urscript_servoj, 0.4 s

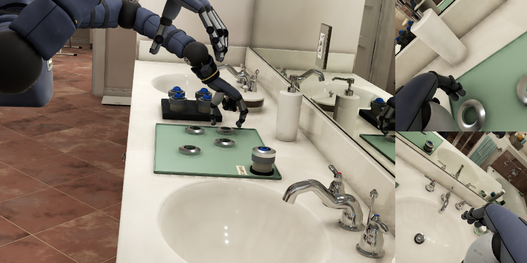R joints 84 87 -38 119 -92 103 -141, 391 -419 335, 0 0 -100, 98 -20 0, 96, tips 15 -12 123, 21 106 124, 4 106 125, -13 107 122, -28 104 102. L joints 91 36 -105 93 54 -56 68, 631 140 38, 1 0 -100, -100 7 -1, 60, tips 15 -9 124, 24 -84 126, 6 -84 126, -10 -40 66, -21 -39 60. Torso joints 708. Base. Camera 202 -1426 497, 21 93 -29, 98 -19 8
servoj([1.4675, 1.5262, -0.6575, 2.0772, -1.6142, 1.8011, -2.4609]) # right
rq_move(0) # right
set_thumb([0.015, -0.012, 0.123]) # right
set_index([0.021, 0.106, 0.124]) # right
set_middle([0.004, 0.106, 0.125]) # right
set_ring([-0.013, 0.107, 0.122]) # right
set_little([-0.028, 0.104, 0.102]) # right
servoj([1.5831, 0.6298, -1.8354, 1.6317, 0.9413, -0.9861, 1.1934]) # left
rq_move(95) # left
set_thumb([0.015, -0.009, 0.124]) # left
set_index([0.024, -0.084, 0.126]) # left
set_middle([0.006, -0.084, 0.126]) # left
set_ring([-0.010, -0.040, 0.066]) # left
set_little([-0.021, -0.039, 0.060]) # left
set_torso([0.708])
set_base([0.000, 0.000, 0.0000])

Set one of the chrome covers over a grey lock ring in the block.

servoj([1.4669, 1.5269, -0.6578, 2.0766, -1.6142, 1.8001, -2.4616]) # right
servoj([1.5812, 0.6285, -1.8359, 1.6308, 0.9449, -0.9869, 1.1915]) # left
rq_move(94) # left
set_ring([-0.010, -0.040, 0.065]) # left
